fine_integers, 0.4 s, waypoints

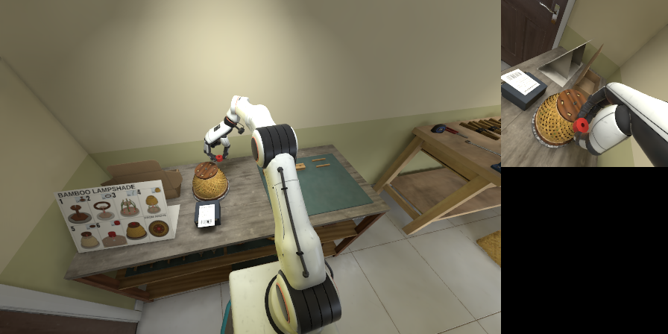R 723 174 221, -1 -1 -100, 2 100 -1, 28, tips 22 42 177, 34 92 178, 9 91 178, -15 61 80, -32 60 72. Base. Camera 23 141 822, 69 -14 -71, -19 -98 0
72276,17391,22121,-289,-31346,217,2844,2215,4173,17671,3405,9157,17789,913,9138,17824,-1475,6132,7951,-3153,5980,7205,0,0,0

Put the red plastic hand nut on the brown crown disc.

71992,25196,22721,104,-31344,-105,1452,2410,6687,16945,3224,8011,17478,853,7749,17313,-1508,6175,7933,-3043,5879,7255,3,-20,0
